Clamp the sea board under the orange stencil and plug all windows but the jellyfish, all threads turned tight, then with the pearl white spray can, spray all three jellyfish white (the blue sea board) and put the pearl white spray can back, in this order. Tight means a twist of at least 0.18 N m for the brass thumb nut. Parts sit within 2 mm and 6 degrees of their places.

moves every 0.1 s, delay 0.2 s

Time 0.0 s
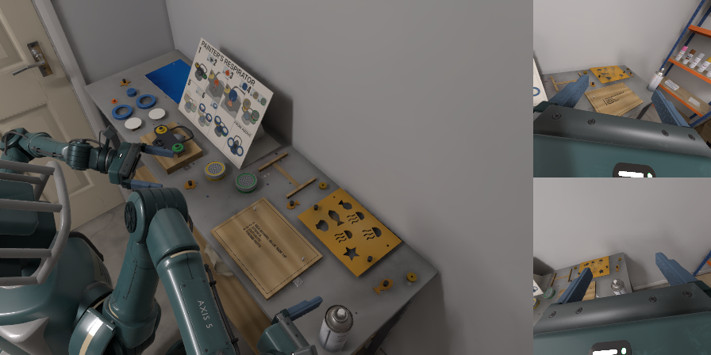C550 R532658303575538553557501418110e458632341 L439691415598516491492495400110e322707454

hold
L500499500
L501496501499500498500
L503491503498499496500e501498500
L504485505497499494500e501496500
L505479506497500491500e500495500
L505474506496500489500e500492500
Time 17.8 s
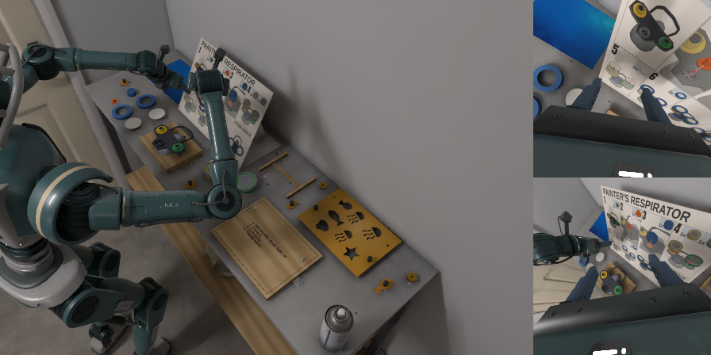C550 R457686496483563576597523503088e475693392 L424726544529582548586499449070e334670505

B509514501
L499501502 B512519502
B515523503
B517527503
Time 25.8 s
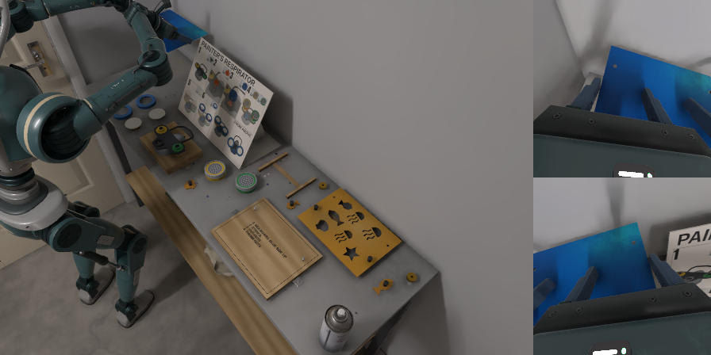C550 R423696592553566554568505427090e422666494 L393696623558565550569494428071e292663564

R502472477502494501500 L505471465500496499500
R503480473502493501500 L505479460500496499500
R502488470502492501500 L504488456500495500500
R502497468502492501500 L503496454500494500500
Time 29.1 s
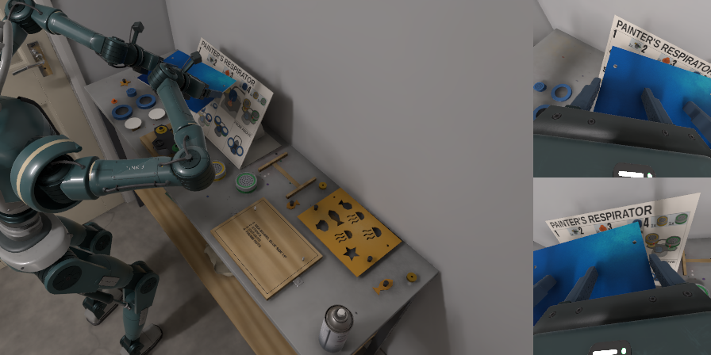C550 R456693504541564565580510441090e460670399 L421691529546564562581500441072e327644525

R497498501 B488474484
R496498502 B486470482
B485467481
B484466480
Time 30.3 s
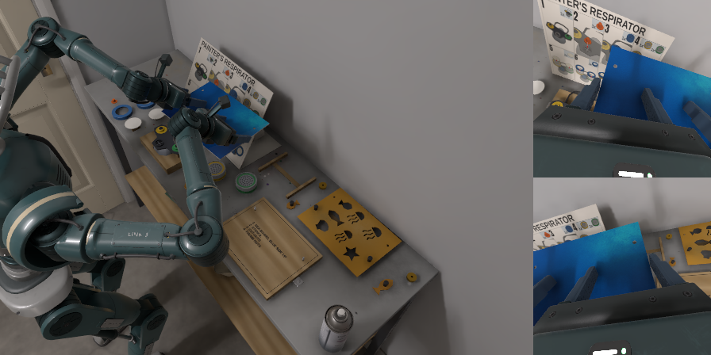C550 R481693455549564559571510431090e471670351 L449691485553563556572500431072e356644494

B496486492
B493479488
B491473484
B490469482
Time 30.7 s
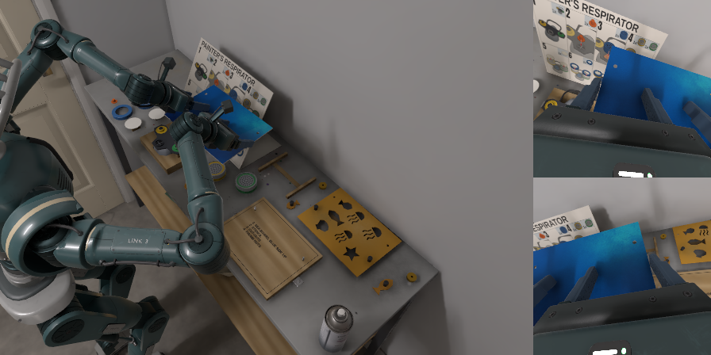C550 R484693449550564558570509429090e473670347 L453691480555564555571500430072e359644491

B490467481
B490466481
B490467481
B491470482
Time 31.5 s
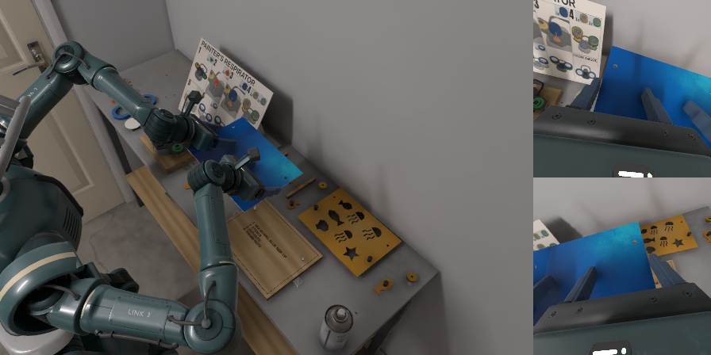C550 R502693409556564553562510422090e480670309 L474691443560564549563500423072e382644464

hold
hold
hold
hold
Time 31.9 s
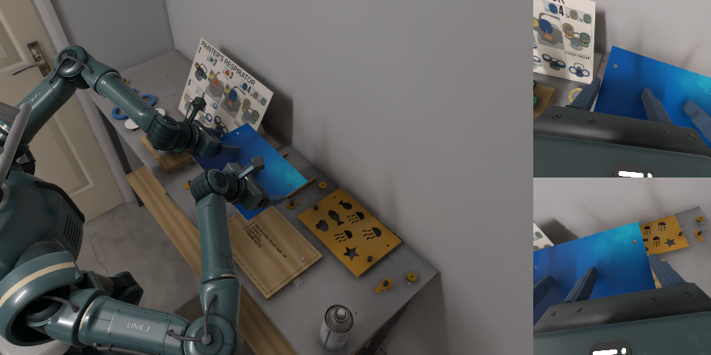C550 R504693405557564552561510422090e480670303 L477691439560564548562500422072e385644460

hold
hold
hold
R499502503 L504504494
R502507501 L508509492
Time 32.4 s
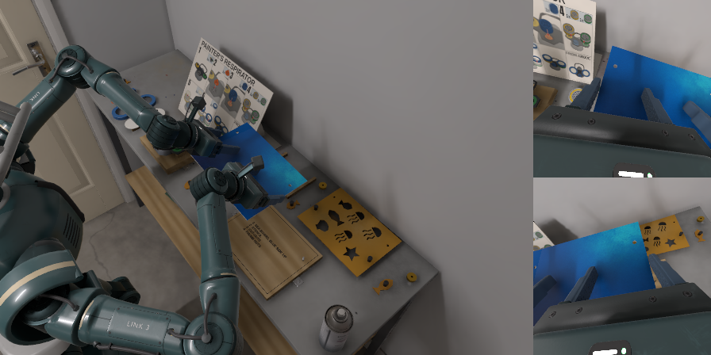C550 R504693405557564552561510422090e480670303 L477691439561564548562500422072e385644460

R506515498 L512516490
R509521496 L515522488
R511529493500499500500 L517531485498502498500
R511533491 L517536483
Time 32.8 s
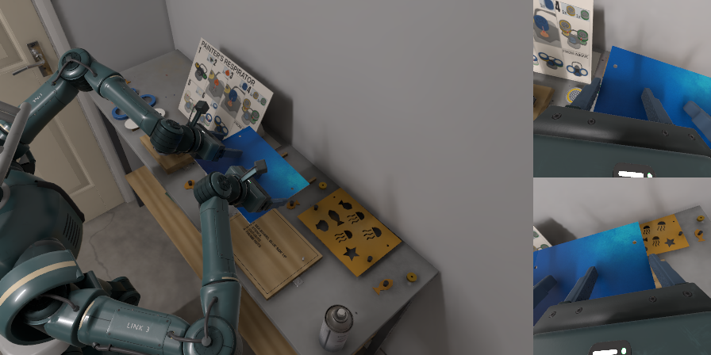C550 R506696404557564552561510422090e480671301 L479694438560564548562500422072e388646459

R509537489500498500500 L515539481498501499500
R506538488500498500500 L512540480498501499500
R502539488500499500500e495510488 L508541480497502499500e514521488
R499539488500499500500 L505541481
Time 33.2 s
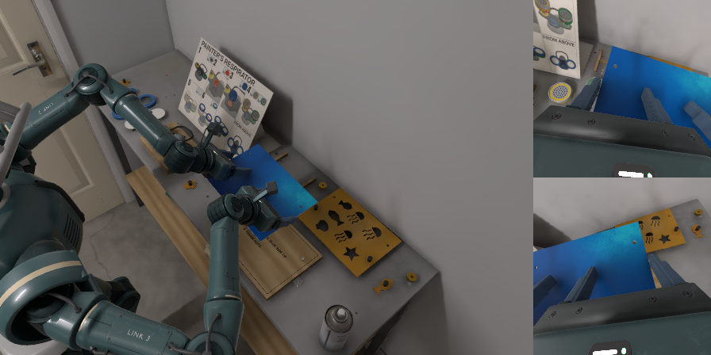C550 R512713398557564551561508421090e478679294 L485711432561564547562498422072e397658453

R496539488 L503541480
R495539487500499501500 L500541479498501498500
R492538487 L497541479
R489537488500498500500 L495539480498502499500
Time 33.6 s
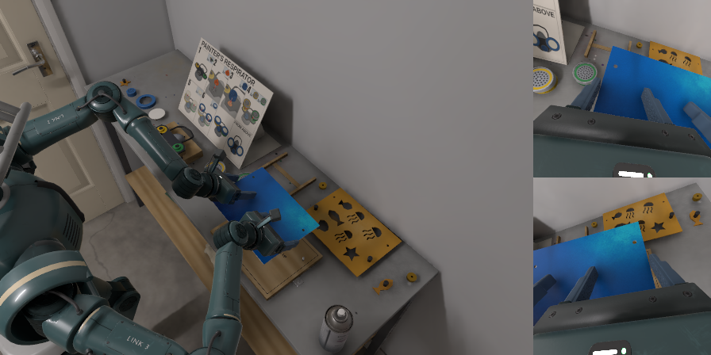C550 R513730391558565550561507421090e476683290 L487729425561565545562496421072e402667448

R488532490500498500500 L495534482498502499500
R489527492500499500500e497506495 L495529484
R490519495e499502499 L495521486498501499500
R492512499e499503499 L497513490
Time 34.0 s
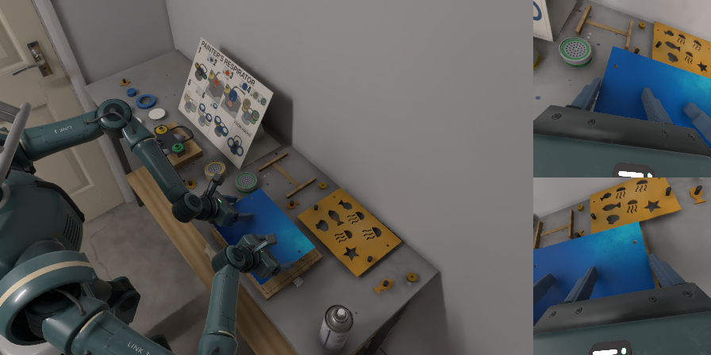C550 R511743385558565549561505421090e474687287 L484743419562565544561495421072e404675446

R494505502 L499506493
hold
hold
R499499506501498501500 L504500497
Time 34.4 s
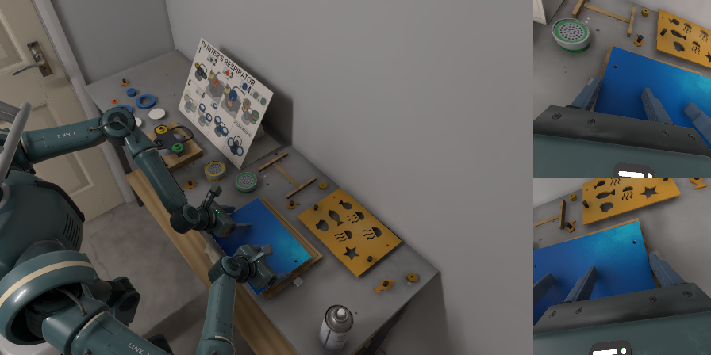C550 R509750382558566548561504421090e473688286 L482750417562565544562494421072e404679444

R503500509501497501500 L507501499499500499500
R508501513 L510502502499499499500
R510501515501496501500 L512502503498499500500
R508502512 L510503502
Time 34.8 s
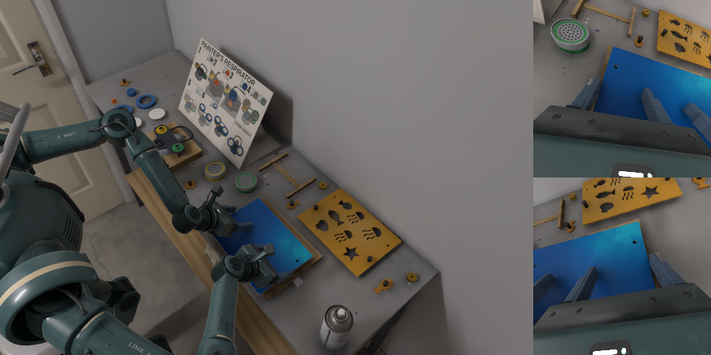C550 R512750384557566549562504421090e474688288 L485751418562565545563494422071e405680443

R504503509501497500500 L507504499499500499500e501501496
R500504507 L504505497
R497505505 L503505497
R496507505 L502507496
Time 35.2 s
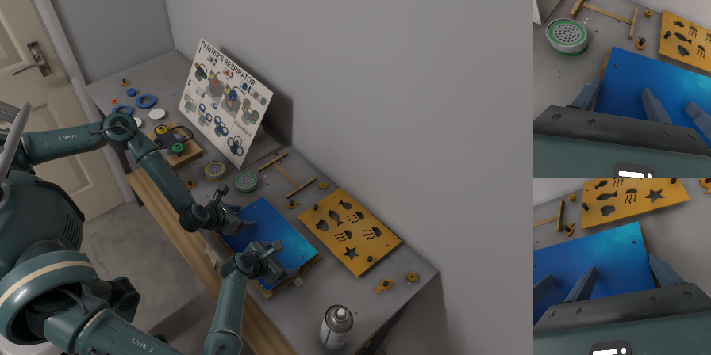C550 R515752387556566550563504423090e475689290 L487752420561565545564494423071e405681442

R496507505 L502508496
R496506505 L502507495
R496504504 L502505495
hold
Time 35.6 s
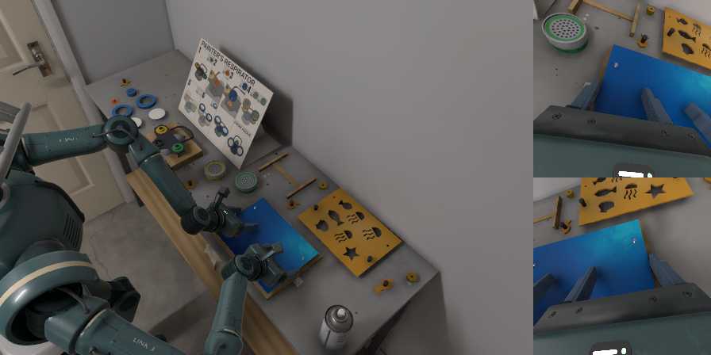C550 R515756387556566550563504423090e475691291 L487756420560565546564494424072e405684441

R497500505
hold
hold
R497498504 L501499497
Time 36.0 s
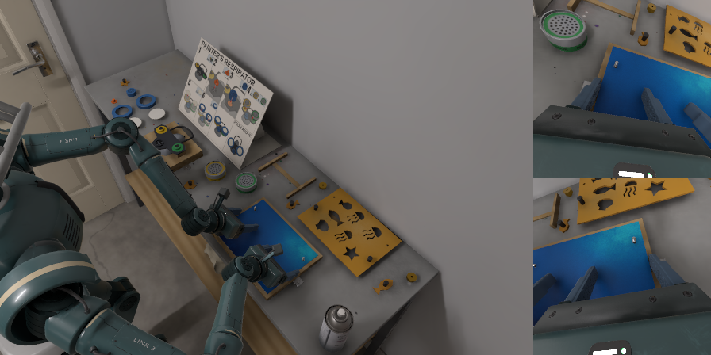C550 R515756387556566550564504423090e475691291 L487757420560565546564494424072e405684441

R498498502 L500499498
R499497501 L499498499
R501495499 L498495501
R502488499 L497490502
R504482500499500501500 L498485503
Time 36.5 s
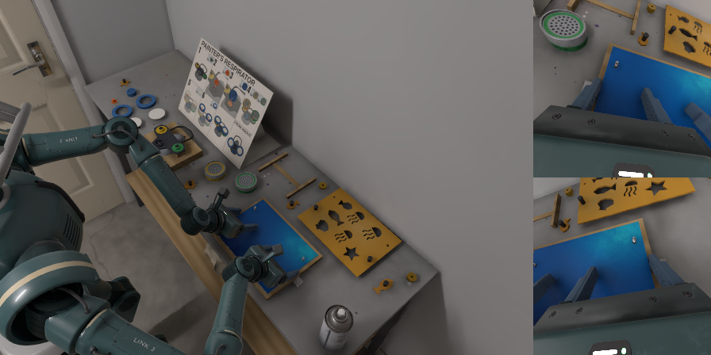C550 R515756387555566551564505423088e475691290 L487756420561565545563493423070e405684442

R507477506498500502500 L499484501
R512474512496501503500e508485513 L500486500
R517477519494501504500e512485525 L500492500
R520482524494501505500e513487532
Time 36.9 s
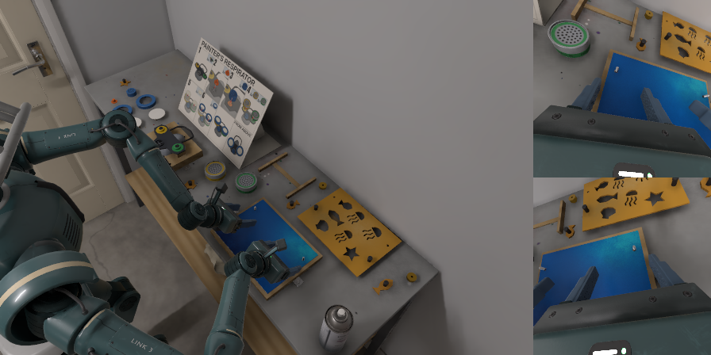C550 R517749387554567550564505424088e475688290 L486751421561565544563493423070e404680444

R517489521495501505500e510492529 L500500501
R512494514497501503500
R506497507
hold
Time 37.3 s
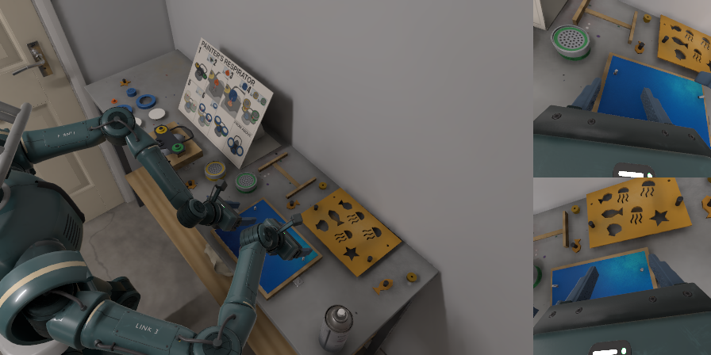C550 R525741397550575543563503422088e480682303 L486749421561565544563493423070e404679444

R500500500500500500500
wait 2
B503497500
B507490500
B512483500
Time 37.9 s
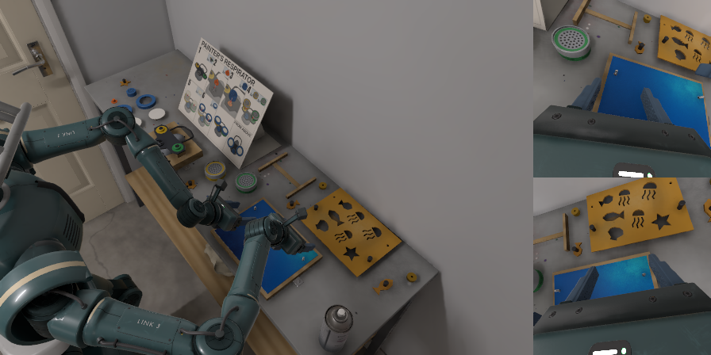C550 R526741398550576542562503422088e481682304 L486749421561565544563493423070e405679444

B517477499
B521472499
B523468499
B524467499
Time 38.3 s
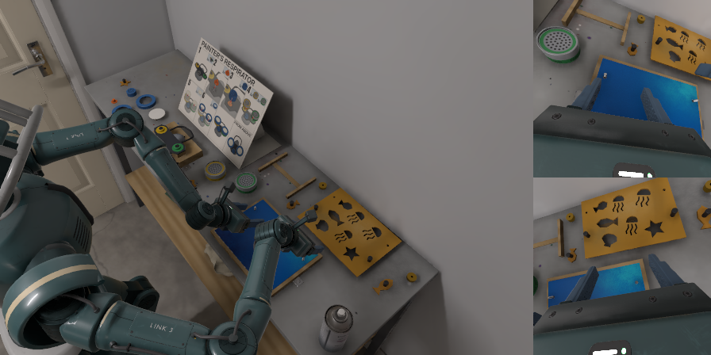C550 R533741396550576542562503422088e488682302 L494749419562565544563493423070e412679442

B524467499
B523468500
B521471500
B517476499
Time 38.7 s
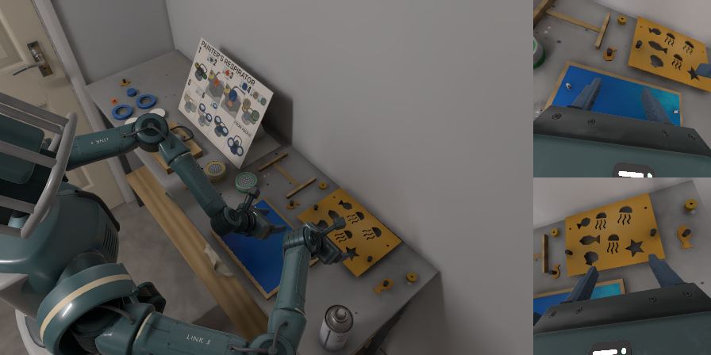C550 R553741390550576542562503422088e509682296 L513749413562565544563493423070e433679436

B513481499
B509488500
B504495500
hold
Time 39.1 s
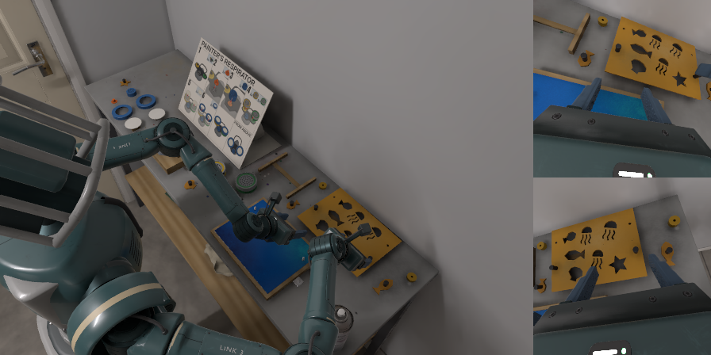C550 R564741386550576542562503422088e519682292 L525749409562565544563493423070e443679433

hold
hold
hold
R507503501498500502460 L505498506499500502466
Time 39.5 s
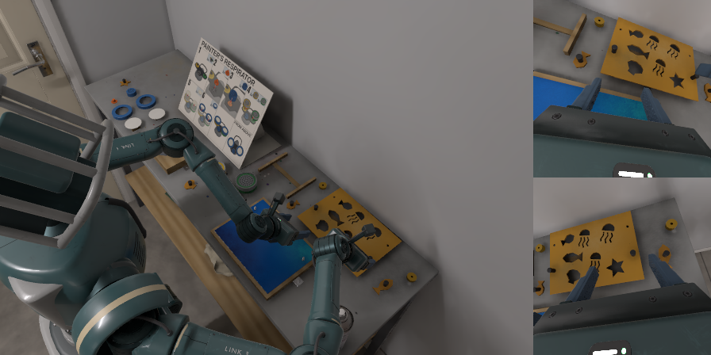C550 R565741386550576542562503422088e519682292 L525749409562565544563493423070e444679433

R515507502496501503460 L509495513499501504500
R522512504494501505460 L517493524498502506500
R524517504493502506461 L523494532497502508500
R519514503495501505500 L525497536496502509500
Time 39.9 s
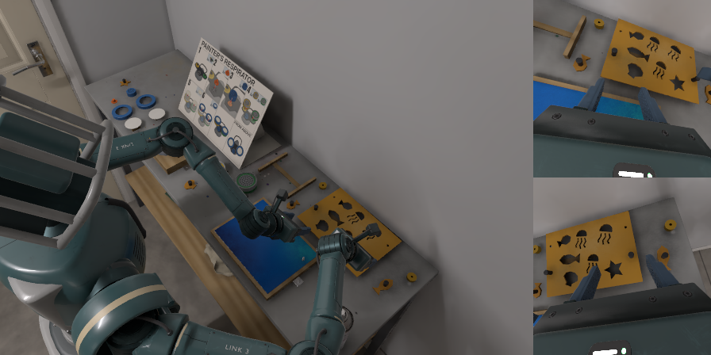C550 R568742386548578540562502421075e520682295 L527748412560567543563494422055e443678434

R510509501 L524502534497502509500
R504503500499500501500 L519504526498502506500
L512505516498502504500
L506503509
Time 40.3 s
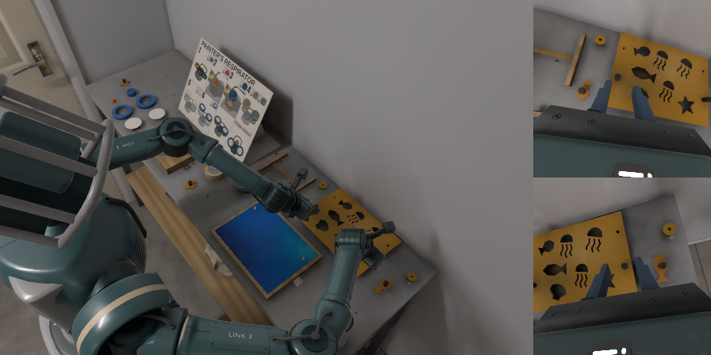C550 R576748388543584533560500420036e521684304 L539747428551577538561499421036e444682432

hold
hold
hold
R501504500 L500503501
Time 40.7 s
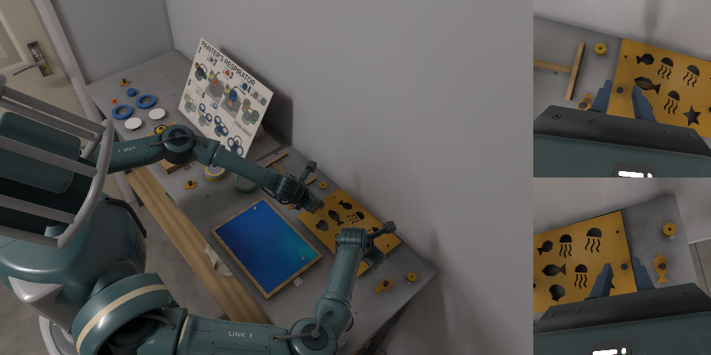C550 R576748388543584533560500420036e521684304 L541748431550579536560499420036e444683431

R501508501 L501507501
R501514501 L502513501501500501500
R502517501 L502517502
R502516501499500499500 L502516502
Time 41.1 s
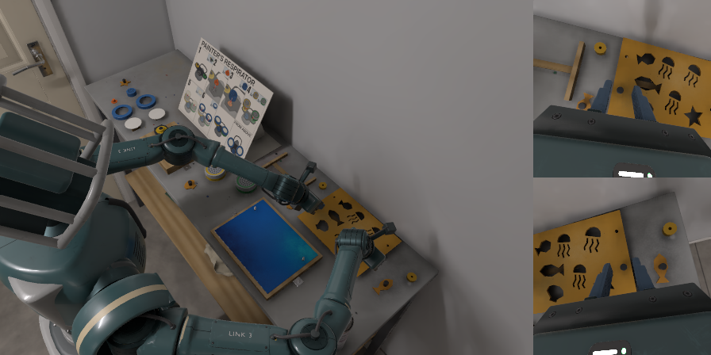C550 R576750388543584533560500420036e521685305 L541750431550579536560499420036e444684431

R501512501 L501512501
R500506501500500500500 L500507501
hold
hold
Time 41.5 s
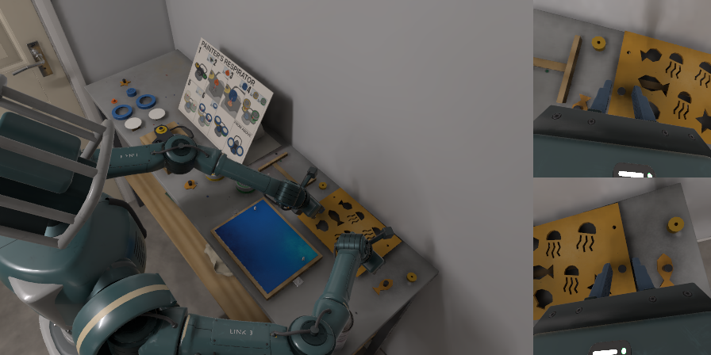C550 R577756388543584532560499420036e521688307 L542756432549579537560500420036e445689427

R500500500500500500464 L500500499500500500464
hold
R500501500 L501500500
hold
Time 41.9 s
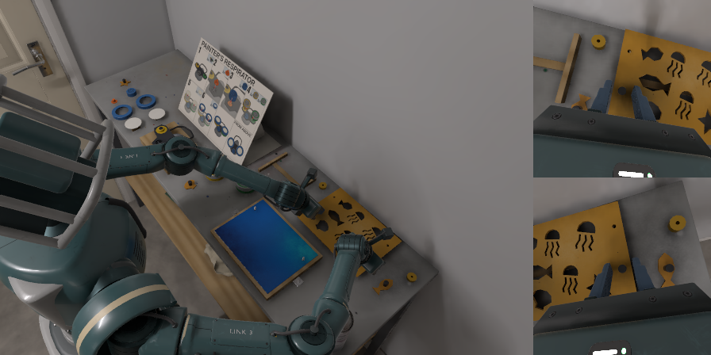C550 R577757388543584532560500420027e521688307 L542757432549579537560500420026e445689427

hold
hold
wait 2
R500497500 L500498500
R500494500 L499495500
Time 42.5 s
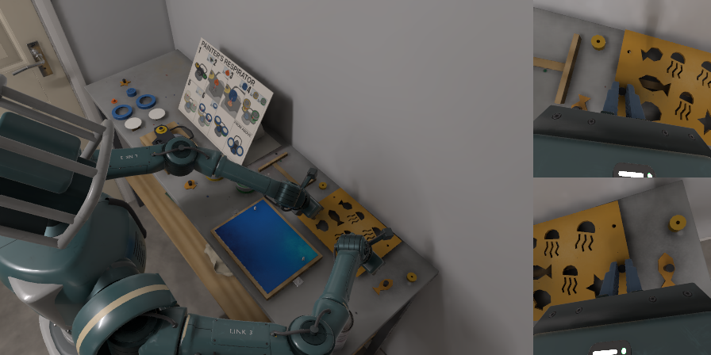C550 R577757388543584532560499420013e521688307 L542757432549579537560500420013e445689427

R498489500 L497489500
R494485499 L494486499
R487484498 L486484497
R478485496 L478485496500500499500
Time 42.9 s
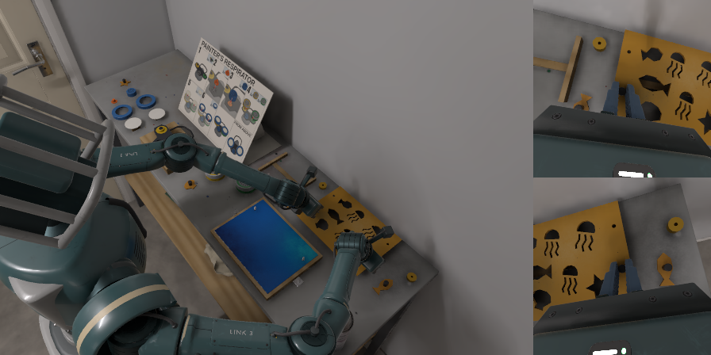C550 R576753388543584532560499420013e521686306 L541753432549579537560500420013e445686430

R468488495501499499500e499490481 L468488494e487477530
R462492494 L461492493501500499500e484477530
R457495493 L457495492e484482526
R456497492501499500500 L457498492e483487524
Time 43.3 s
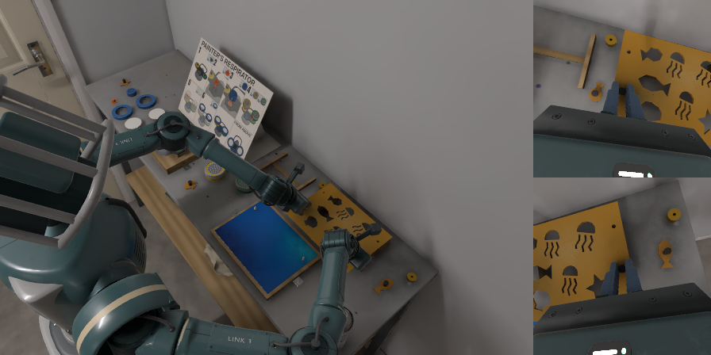C550 R566748386544584533561499420013e521683300 L530748430550578537560500420013e441679439

R456499492 L456500492501500500500e484489520
R455501493501499499500 L455501492501499499500e485490517
R456501493 L456502492
R455501493 L456502492
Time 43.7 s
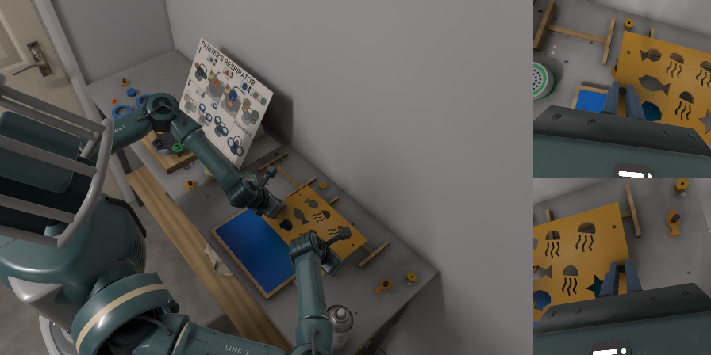C550 R547747383545583534561499421013e519682293 L511747426551577538560500420013e433672450

R455502493501499500500 L456503491501500500500
R457503493 L457503491501500499500
R462503494501499500500e500503501 L462503492501500499500
R467503495 L468504494
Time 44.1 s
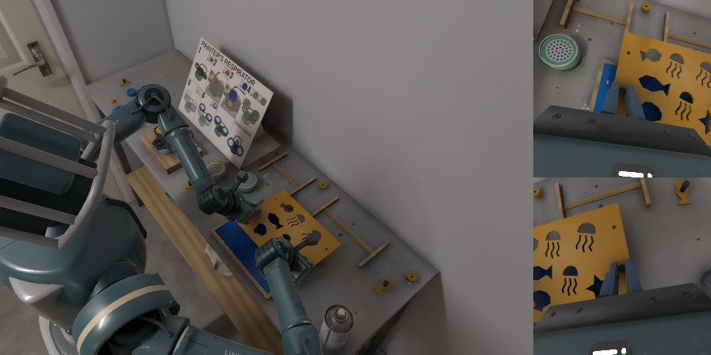C550 R528747379546582534561499421013e518685290 L492748423552576539560500420013e427670456

R476503497 L477503495
R484502498500499500500 L485503497e500500499
R492501499 L493502498e501498499
hold
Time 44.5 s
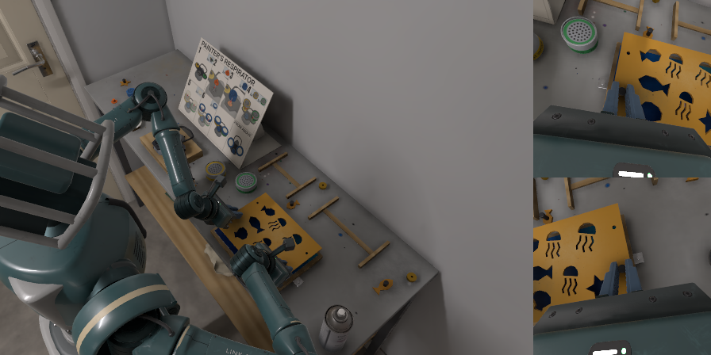C550 R515749377546581535561499421013e519687291 L479749420552576540561500421013e423671460

hold
hold
R500501500 L501501499501500500500
R499503499 L501503498
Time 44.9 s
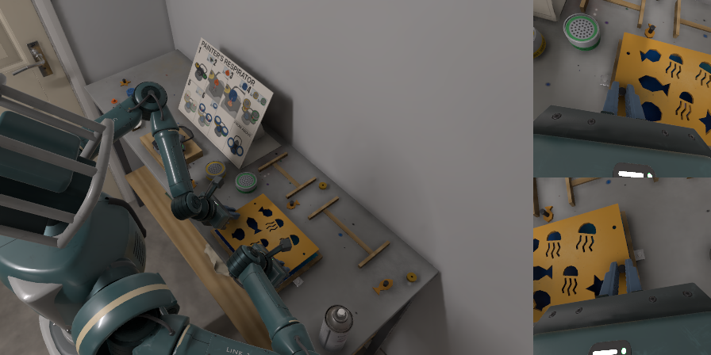C550 R514749377546581535561499421013e519687291 L478749420552576540561500421013e423671460

R499505499501500500500 L501505498
R499506499 L501505498
R499507500 L501506499
R499507500 L501507499
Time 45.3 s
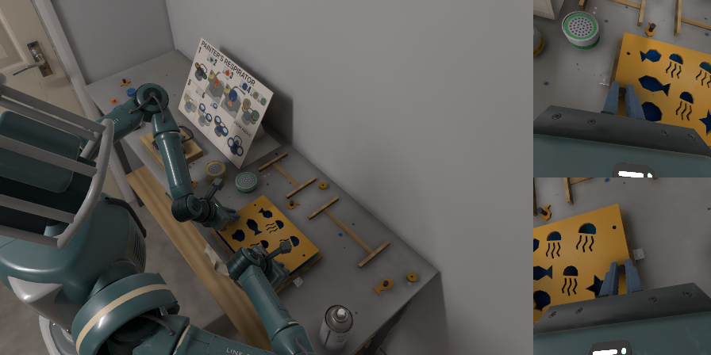C550 R514750376546581535561499421013e518687291 L478750420552575540561501421013e424672459

R499508501 L500508499
R500509501 L501508499
R500507501 L501507500
R500505500 L501505499
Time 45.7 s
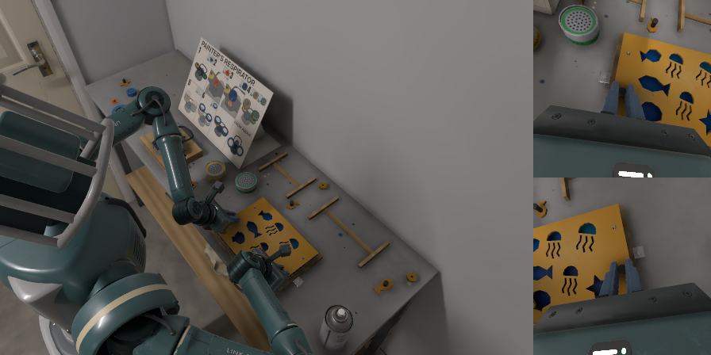C550 R514754376546581536561500421013e518689291 L478754420552576540561501421013e425674459

R499503501 L501503499500500500500
hold
hold
R499501501500500501517 L501501499500500500517
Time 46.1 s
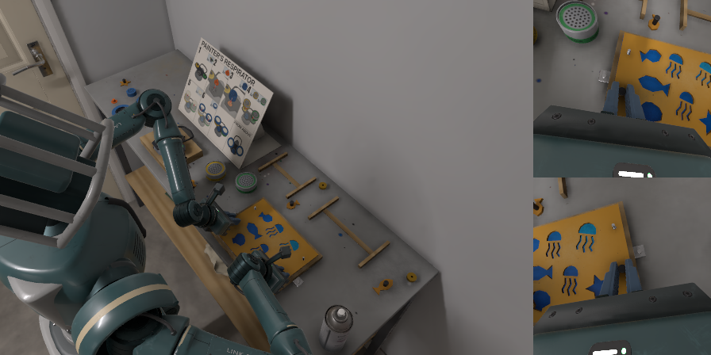C550 R514756376546581536561500421013e518690291 L478755420552575541561501421013e425676458

hold
R500501500
hold
hold
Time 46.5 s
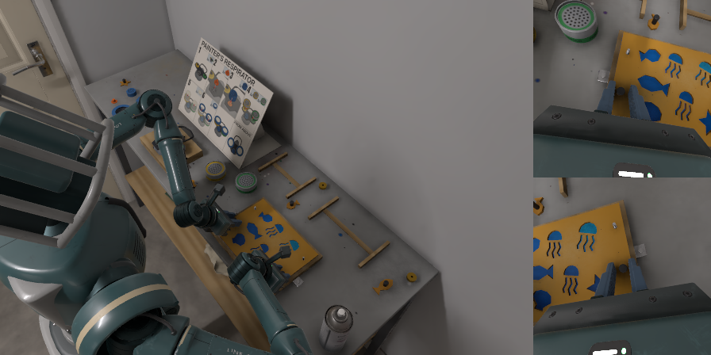C550 R514756377546581536561500421030e518690291 L479756419552575541561501421030e425676458

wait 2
R501499500 L500499500
R501495501 L499495501
R500488503 L499488501500499500500
R500484510500503500503 L496484502500496500500
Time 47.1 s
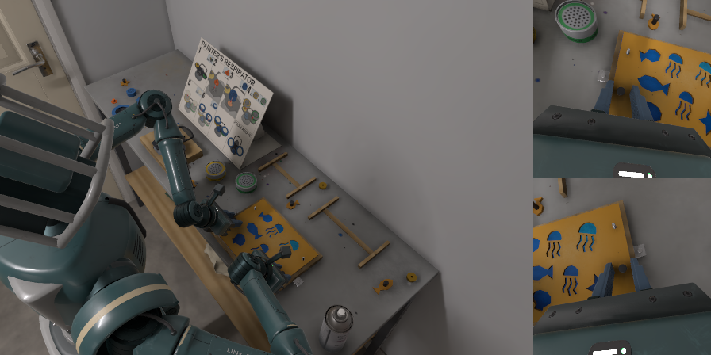C550 R514755377546582536561500421030e518690291 L478755419552575541561501421030e425676458

R503483521500508500500 L493483504499492500500e498489501
R505487533500512500500e507500547 L489486507499488501500
R505492543500515500500e505501559 L485490509499485501500
R505496549500517500500 L483493510499483501500
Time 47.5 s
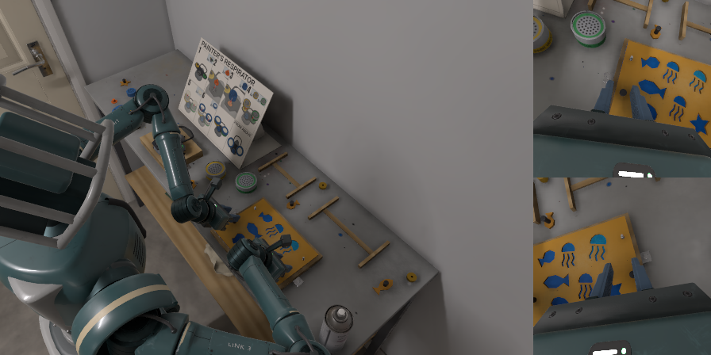C550 R515749385549582531553500415033e520689302 L475748421547576545569501428030e424671459

R505498549500518500500 L482495510499483501500
R505500549500518500500 L482496510499482501500
R505501549500518500500 L481497510499482501500
R505502548500517500500 L482499510499483500500
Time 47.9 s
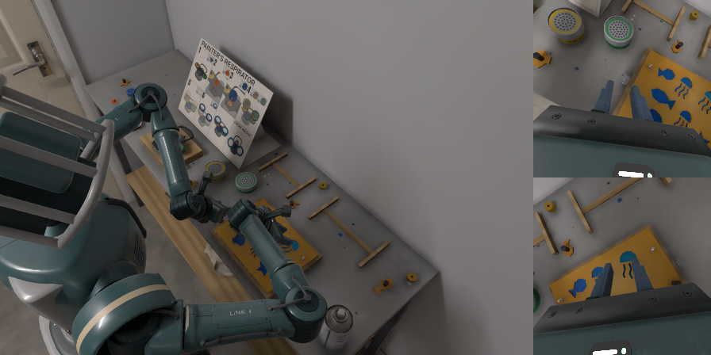C550 R517748406555582516529500404033e517692330 L468745426532577554585501448030e423672460

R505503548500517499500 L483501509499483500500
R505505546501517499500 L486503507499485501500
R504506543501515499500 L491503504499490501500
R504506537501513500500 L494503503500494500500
